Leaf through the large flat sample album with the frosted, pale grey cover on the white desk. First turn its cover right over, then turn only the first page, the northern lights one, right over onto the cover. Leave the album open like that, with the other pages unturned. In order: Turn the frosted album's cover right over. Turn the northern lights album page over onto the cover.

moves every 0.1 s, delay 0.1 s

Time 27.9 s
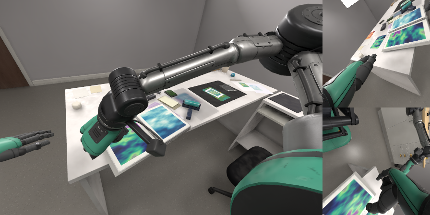C537 R474581309499580560427540445049t515503624i515591625m507543574r490540566l478539560e567506317 L409605301502600508485509402030t556396574i527356597m504346602r482355598l460378587e395579192

hold
R500500500
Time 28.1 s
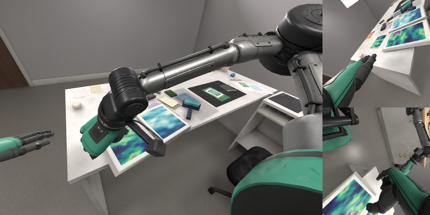C537 R474581309499580560427540445049t515503624i515591625m507543574r490540566l478539560e567506317 L409605301502600508485509402030t556396574i527356597m504346602r482355598l460378587e395579192

hold
hold
hold
hold
hold
Ll500498497
done
